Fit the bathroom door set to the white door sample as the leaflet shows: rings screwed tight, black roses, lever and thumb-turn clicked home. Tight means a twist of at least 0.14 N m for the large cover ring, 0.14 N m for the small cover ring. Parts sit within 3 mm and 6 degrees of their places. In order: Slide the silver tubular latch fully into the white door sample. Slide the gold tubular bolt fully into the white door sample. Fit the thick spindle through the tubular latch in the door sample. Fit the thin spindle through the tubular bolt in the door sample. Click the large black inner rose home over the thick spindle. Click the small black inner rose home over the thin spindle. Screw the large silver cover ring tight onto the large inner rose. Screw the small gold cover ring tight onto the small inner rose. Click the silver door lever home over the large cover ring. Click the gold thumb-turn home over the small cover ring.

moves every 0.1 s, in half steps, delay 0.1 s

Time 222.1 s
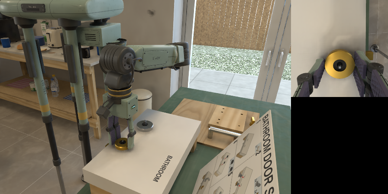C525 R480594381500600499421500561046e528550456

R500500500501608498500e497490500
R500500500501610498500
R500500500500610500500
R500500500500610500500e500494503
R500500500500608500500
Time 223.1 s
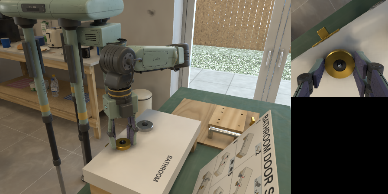C525 R480594381499600500591501541046e528550456

R500498500498604499500
R500498500498562499500
hold
R500498500500502500500
hold
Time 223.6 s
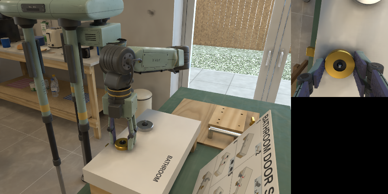C525 R480594381500600500596500473046e528552455

hold
hold
hold
R500496500
hold
hold
R500496500500500500509
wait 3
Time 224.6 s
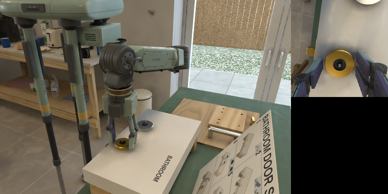C525 R480593381500600500596500473056e528552455

R500502500500476500500
R500500500500436500500
R502500501500408500500
R502500501500398500500
R500500500500396500500
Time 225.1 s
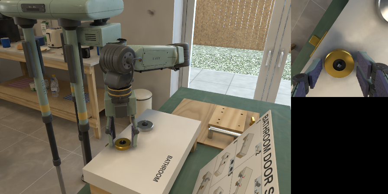C525 R480594381500600500597500524056e528550456

R500500500500396500500
R500500500500396500500
R500500500499398502500
R500500500499396502500
R500500500500396500500
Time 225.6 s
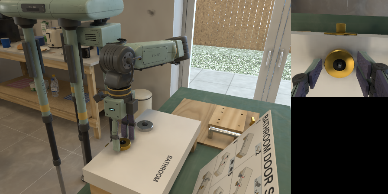C525 R480594381500600499533501594056e527544457

R500500500500420500500
R500500500499464502500
hold
R500500500
R498500499500500500488
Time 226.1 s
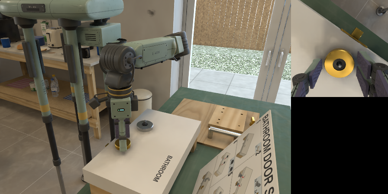C525 R480594381500600499488501599056e526541459

hold
hold
hold
hold
hold
